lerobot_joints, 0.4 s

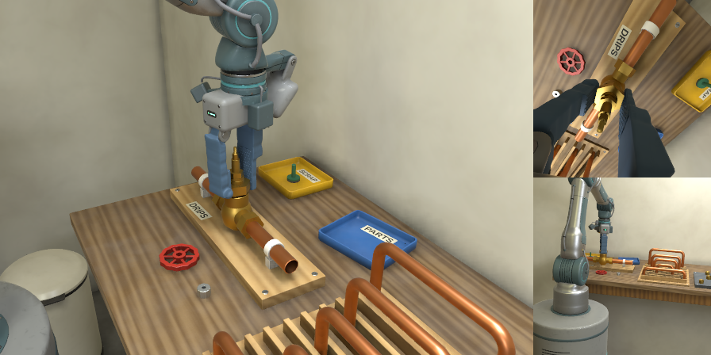R joints 5 10 111 1 60 68, 480 -38 92, 0 1 -100, 96 29 0, 37. Torso joints 38. Camera 164 -662 458, 44 77 -46, 87 -49 0
{"j1.pos": 5.2, "j2.pos": 9.8, "j3.pos": 110.6, "j4.pos": 0.6, "j5.pos": 59.7, "j6.pos": 67.8, "grip.pos": 41, "t1.pos": 38.1}

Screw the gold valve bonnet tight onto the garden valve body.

{"j1.pos": 7.4, "j2.pos": 9.3, "j3.pos": 111.4, "j4.pos": -0.3, "j5.pos": 58.9, "j6.pos": 122.2, "grip.pos": 31, "t1.pos": 38.1}
